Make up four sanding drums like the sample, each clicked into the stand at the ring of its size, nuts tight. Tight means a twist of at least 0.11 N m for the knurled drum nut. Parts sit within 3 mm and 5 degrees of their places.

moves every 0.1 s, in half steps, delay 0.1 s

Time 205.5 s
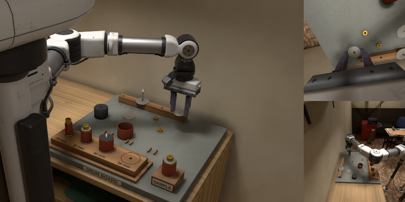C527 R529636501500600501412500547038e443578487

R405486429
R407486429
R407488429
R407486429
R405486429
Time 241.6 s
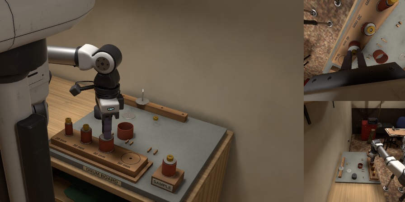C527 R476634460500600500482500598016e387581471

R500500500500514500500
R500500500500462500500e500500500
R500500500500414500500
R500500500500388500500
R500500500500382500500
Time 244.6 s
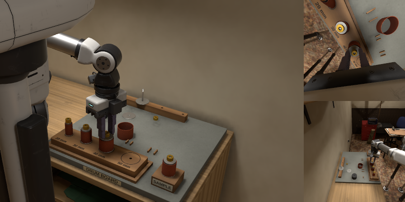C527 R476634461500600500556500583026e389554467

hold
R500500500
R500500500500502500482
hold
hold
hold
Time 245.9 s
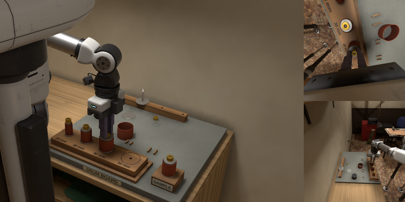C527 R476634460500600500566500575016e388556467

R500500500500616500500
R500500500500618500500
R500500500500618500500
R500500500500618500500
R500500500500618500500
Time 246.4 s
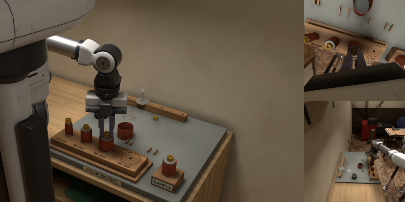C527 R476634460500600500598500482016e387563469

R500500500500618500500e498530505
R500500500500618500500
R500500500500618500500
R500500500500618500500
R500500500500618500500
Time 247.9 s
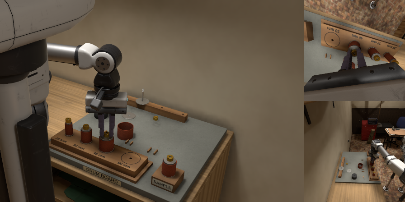C527 R476634460500600500402500518016e387578471

R500500500500618500500
R500500500500618500500
R500500500500614500500
R500500500501598502500
R500500500500486500500
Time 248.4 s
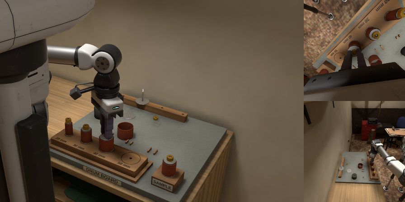C527 R476634460500600500463500593016e387581471

hold
hold
R500500500500500500500
hold
R500500500500502500500
R500500500500520500500
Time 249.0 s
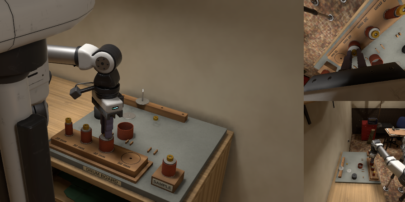C527 R476634460500600500451500587016e387580471

R500500500500544500500
R500500500500558500500
R500500500500558500500
R500500500500540500500
hold
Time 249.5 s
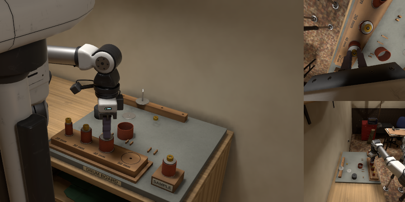C527 R476634460500600500488500599017e387581471

R500500500500504500500
hold
R500500500500502500510
hold
hold
R500500500500500500500
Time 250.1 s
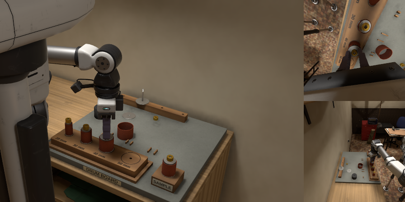C527 R476634460500600500490500600027e387581471

hold
hold
R500484500
R502466504
R506456519
R512458538500498500497
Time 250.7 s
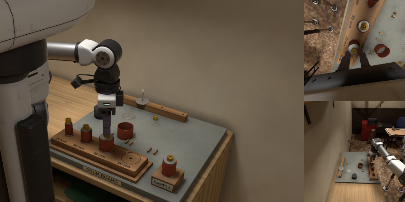C527 R476630461500600500490500599027e387580471

R520472568500484500500
R527486590500470500500
R534498605500462500500
R536502611500460500500
R535504613502460499500
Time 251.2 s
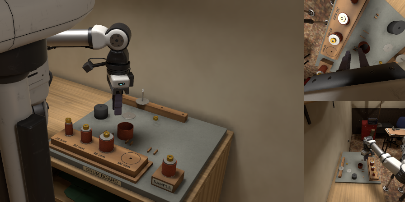C527 R483625484500600499466501594024e394576475

R535504613502460499500
R535504613502462499500
R536504615503460501500
R536504615503460501500e563506525
R535504613502460499500e569508525
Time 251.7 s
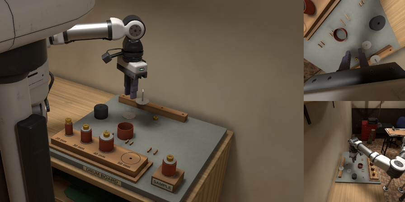C527 R492626513499600499436500577024e408575482

R535504613502460499500e572504522
R533506610502460499500e578498519
R530508596502462499500
R524514577503464501500
R516518548503476501500
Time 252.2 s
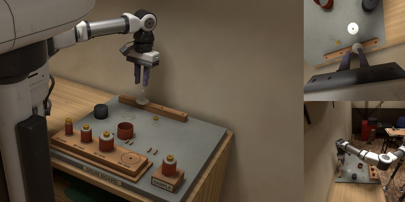C527 R498627537500600499416500554024e424576486

R508520523
R501514508502498499500
R501506502
hold
hold
R500510500
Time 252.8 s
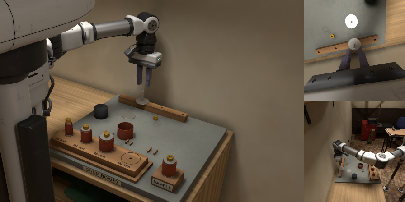C527 R500630542500600500412500547024e429577487

R500522500
R500540500
R501548502
R501546502
R500538500
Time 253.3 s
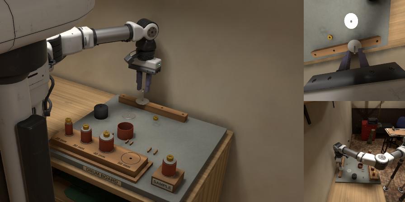C527 R500639542500600500412500547024e429582487

R500524500
R498514501
R498508501
R500504500
hold
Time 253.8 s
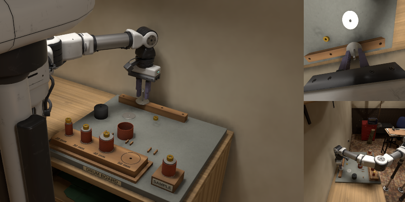C527 R500644542500600500412500547024e429583487

R500498500500500500476
hold
R500500500
hold
hold
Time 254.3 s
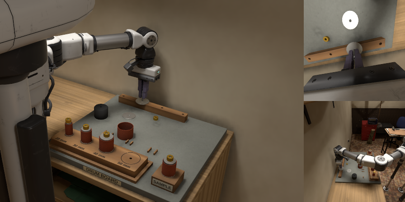C527 R500643542500600500412500547005e429583487

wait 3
R500492500
R500482500
R499464498
R500454494
R499454477
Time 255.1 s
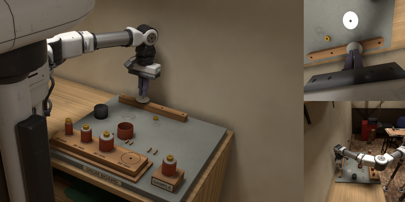C527 R500640542500600500412500547005e429582487

R497466451
R493480427
R493490407
R492496395
R493498390
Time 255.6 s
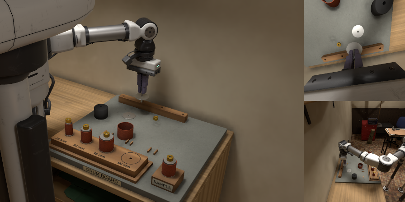C527 R499632525500600501412499547005e417577485

R492500388e459508489
R492500388
R494500388
R494500388
R492500388
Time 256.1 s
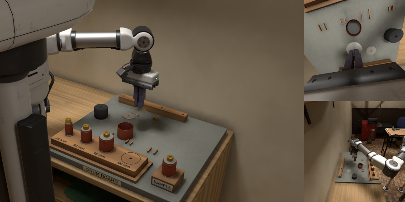C527 R497632497500600501412500547005e408578482

R492498388
R492498388
R494500388
R493500390
R493502397
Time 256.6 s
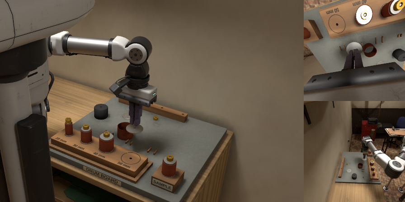C527 R496632471500600501412500547005e406576481

R495506411
R496510430
R497514458
R499516481
R500512494
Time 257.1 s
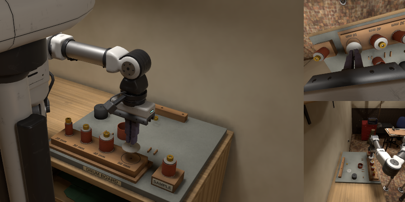C527 R494634451500600500412500547005e410576483

hold
hold
hold
R501500502
R502504504
R503506501
